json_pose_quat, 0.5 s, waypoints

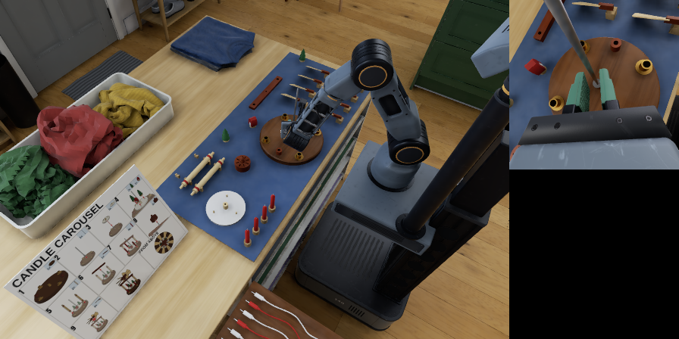R 438 -2 113, 39 -73 -57, -88 -48 0, 19. Base. Camera 83 852 1083, 31 -50 -81, -85 -53 0
{"arm": {"position": [0.438, -0.002, 0.113], "rotation": [0.238, 0.760, -0.453, 0.401], "gripper": 0.019}, "base": [0.000, 0.000, 0.000]}

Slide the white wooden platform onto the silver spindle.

{"arm": {"position": [0.430, 0.033, 0.161], "rotation": [0.191, 0.818, -0.401, 0.366], "gripper": 0.034}}
